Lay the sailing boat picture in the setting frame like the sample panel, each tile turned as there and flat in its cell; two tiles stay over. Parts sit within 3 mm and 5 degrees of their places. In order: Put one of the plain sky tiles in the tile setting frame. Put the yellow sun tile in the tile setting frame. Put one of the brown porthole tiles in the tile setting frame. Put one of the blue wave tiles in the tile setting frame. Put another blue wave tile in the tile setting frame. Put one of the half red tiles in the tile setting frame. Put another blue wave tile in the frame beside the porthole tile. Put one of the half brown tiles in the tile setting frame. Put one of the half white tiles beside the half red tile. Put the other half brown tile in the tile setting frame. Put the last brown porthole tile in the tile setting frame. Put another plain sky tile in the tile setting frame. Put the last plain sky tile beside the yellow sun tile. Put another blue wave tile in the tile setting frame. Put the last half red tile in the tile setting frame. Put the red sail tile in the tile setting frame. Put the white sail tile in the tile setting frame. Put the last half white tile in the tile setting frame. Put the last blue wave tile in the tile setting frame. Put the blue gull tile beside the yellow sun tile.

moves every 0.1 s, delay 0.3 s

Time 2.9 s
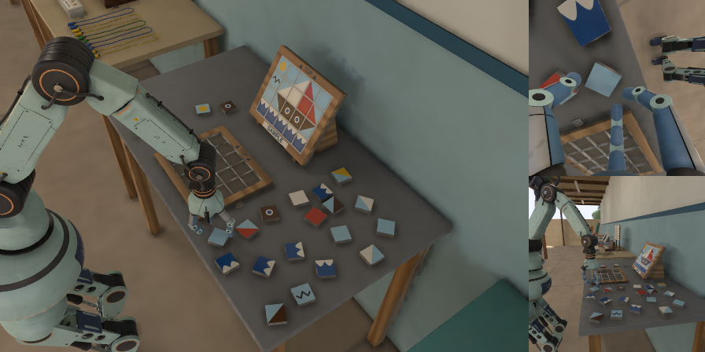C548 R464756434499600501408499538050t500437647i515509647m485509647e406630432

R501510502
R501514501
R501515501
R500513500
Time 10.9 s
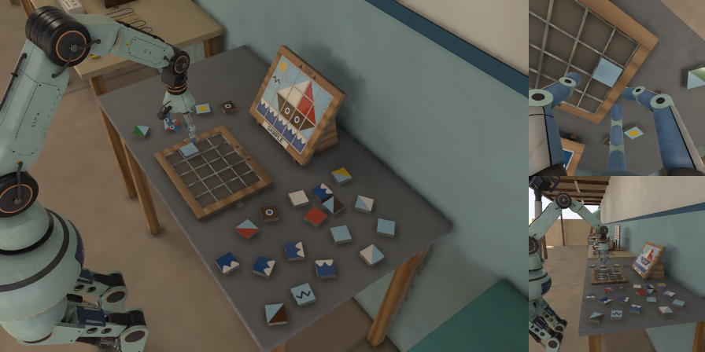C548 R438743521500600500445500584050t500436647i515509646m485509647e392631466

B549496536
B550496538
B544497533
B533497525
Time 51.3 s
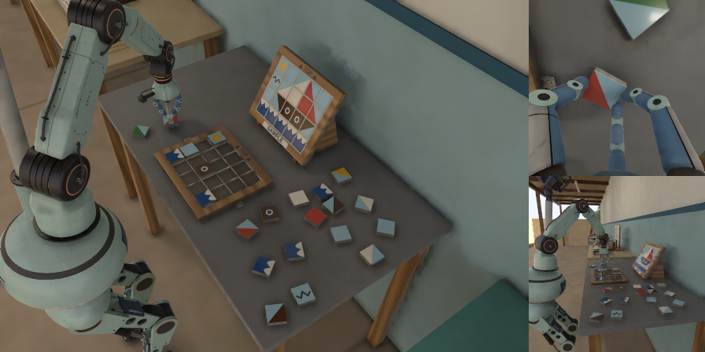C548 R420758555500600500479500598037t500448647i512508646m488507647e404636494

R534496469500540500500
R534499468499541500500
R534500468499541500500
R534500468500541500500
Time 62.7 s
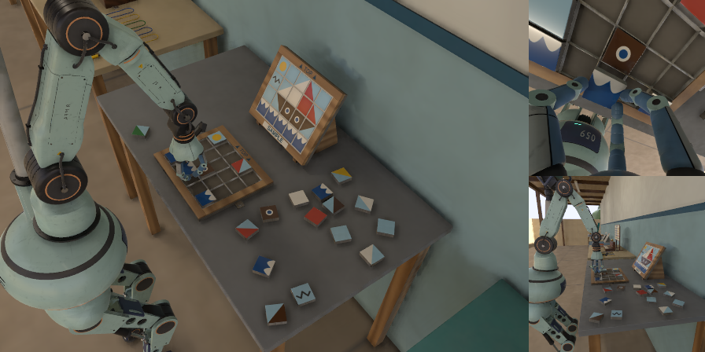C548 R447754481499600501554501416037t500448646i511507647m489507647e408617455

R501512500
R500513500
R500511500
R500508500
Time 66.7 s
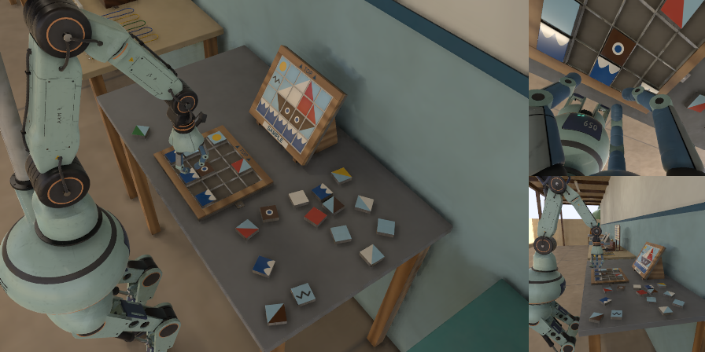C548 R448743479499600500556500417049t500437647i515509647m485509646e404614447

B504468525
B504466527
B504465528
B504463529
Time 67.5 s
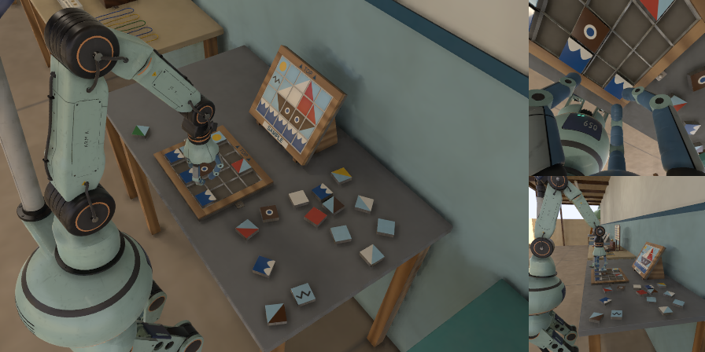C548 R460743468500600500568500426049t500437647i515509647m485509646e420614430

B503468525
B503470523
B503474520
B502478517
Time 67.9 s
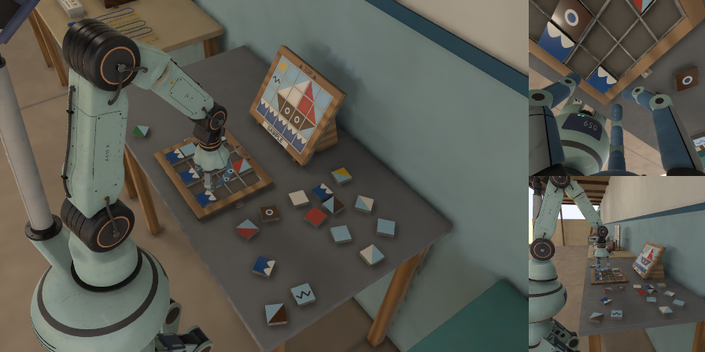C548 R468743463500600500574500432049t500437647i515509647m485509646e431614421

B502482514
B502485511
B501490508
B500494505
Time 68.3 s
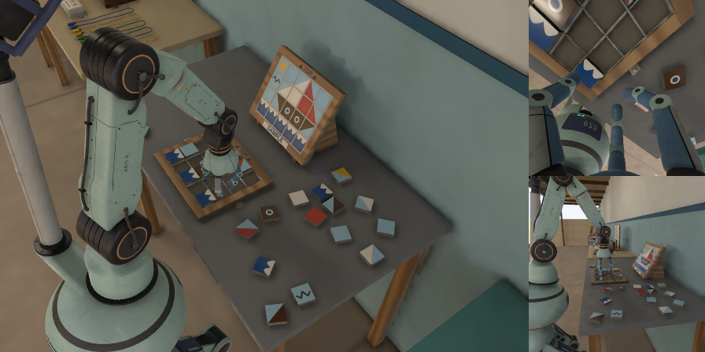C548 R474743459499600500578500437049t500437647i515509647m485509646e440614415

hold
hold
hold
hold
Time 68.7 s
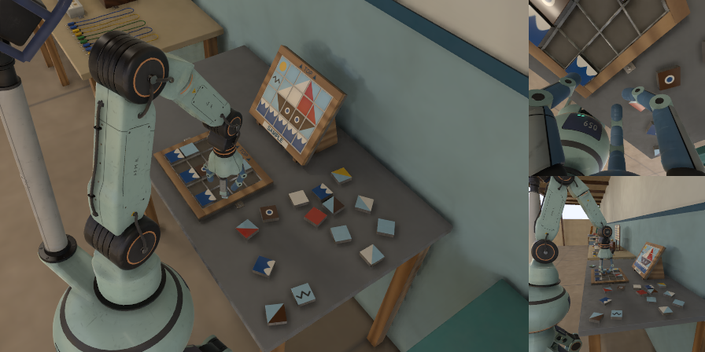C548 R476743458499600500579500439049t500437647i515509647m485509646e443614413

hold
R502501496500499500500
R505502490500497500500
R511503477500494500500
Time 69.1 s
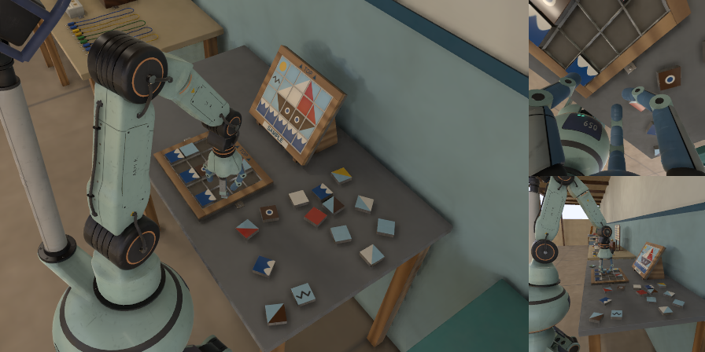C548 R476743458499600500579500439049t500437647i515509647m485509646e443614413

R517505463500491500500
R522507453500488500500
R524508447499486500500
R525509444499485499500
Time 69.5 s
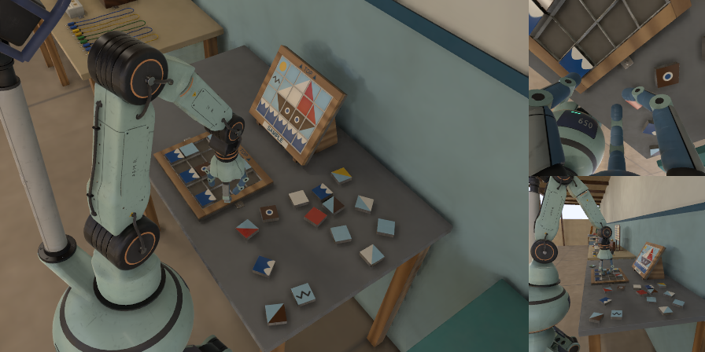C548 R479744452499600500582501443049t500437647i515509647m485509646e444614412

R526509444499485499500
R526509445499485499500
R526509444499485500500
R525509444498485500500
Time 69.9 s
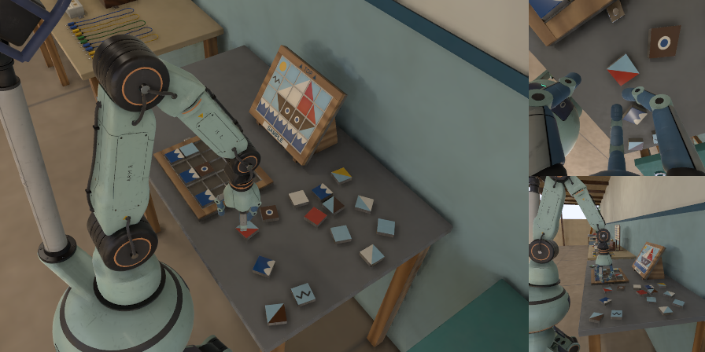C548 R489748430499600501592501461049t500437647i515509647m485509646e446613408

R526510444498485499500
R526510444498485499500
R525509446498486500500
R523508451499487500500
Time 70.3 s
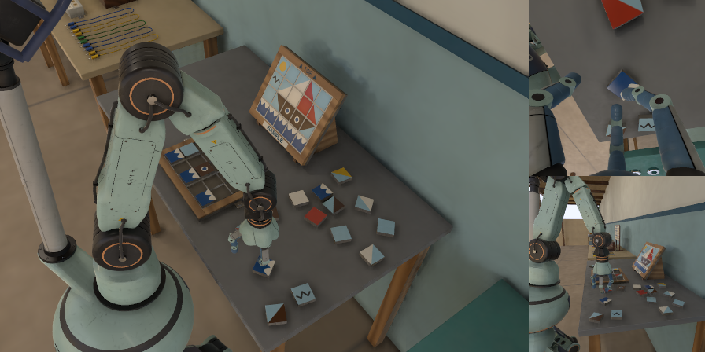C548 R500752406499600501599502483049t500437647i515509647m485509646e455615404

R519507459499489500500
R512505473499493499500
R506502487499496499500
R503501495
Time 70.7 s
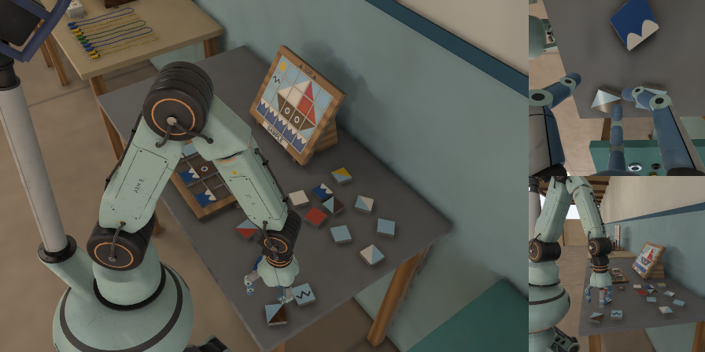C548 R511755383499600501600501504049t500437647i515509647m485509646e468619396

hold
hold
hold
R502504500
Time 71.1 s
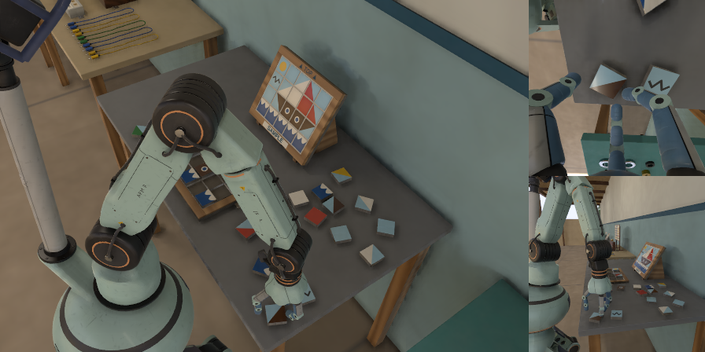C548 R515757375500600500599500512049t500437647i515509647m485509646e472621392

R505509501
R505512501
R502514501
R500512500
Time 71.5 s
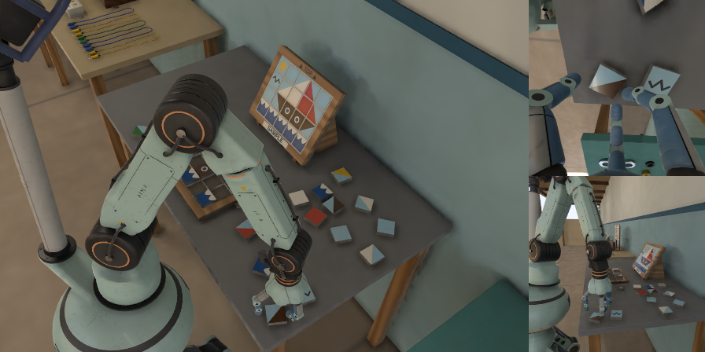C548 R515757375500600500599500512049t500437647i515509647m485509646e472622392

R500508500
R500504500
hold
hold
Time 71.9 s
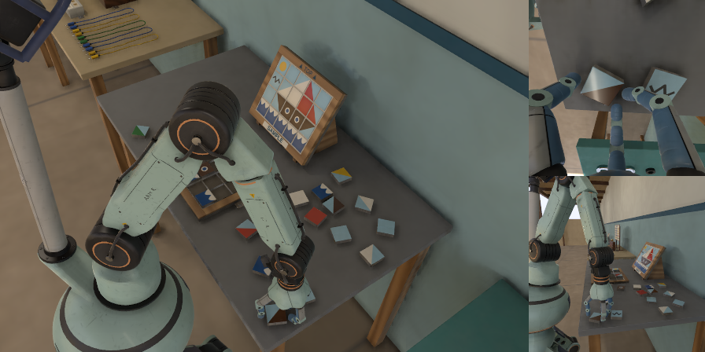C548 R517763375499600500599501512049t500437647i515509647m485509646e478625391

Rt500511500i497498500m504498500
hold
hold
Rt500504500
Rt500506499i498499499
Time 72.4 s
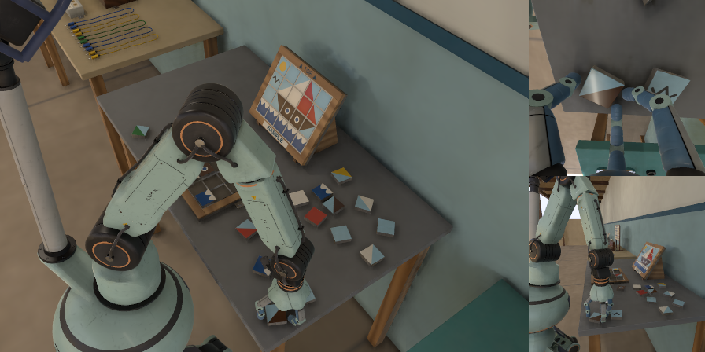C548 R517764375500600500599500512047t500439647i514508647m485508646e478625391

Rt500507499i497498499m502498500
Rt500508499i497498498
Rt500508500i496496498m503496499
Ri496495497m503495498
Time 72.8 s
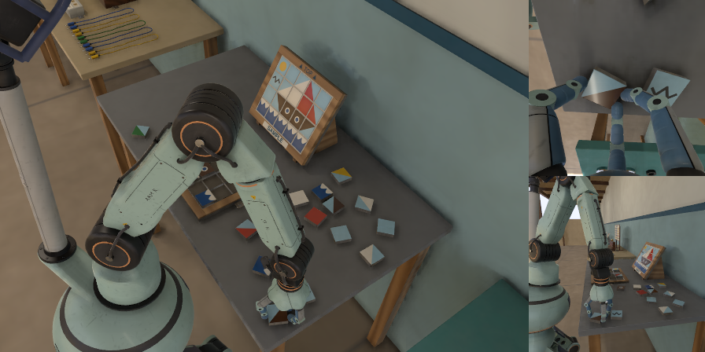C548 R517764375500600500599500512039t500447646i512508647m488508647e478625391

Rt500507501i497494498m503494498
hold
hold
R500491500
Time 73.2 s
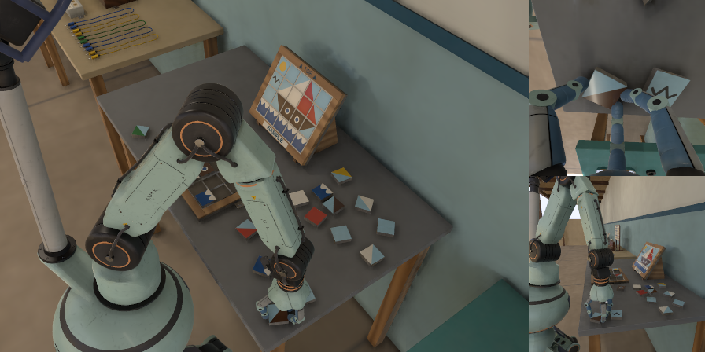C548 R517764375500600500599500512038t500448646i511508647m488508647e478625391

R500481500
R498479504500498500500
R495480509499495500500
R489484522499488500500
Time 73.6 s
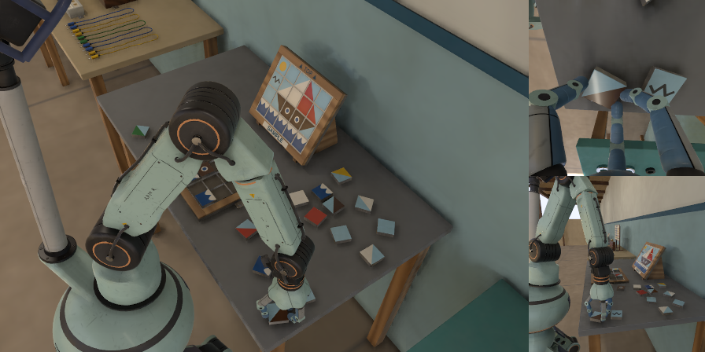C548 R517761375500600500599500512038t500447647i512507647m488507647e477625391

R483488535500480500500
R478492545500474500500
R476496549500471501500
R475499550501470501500
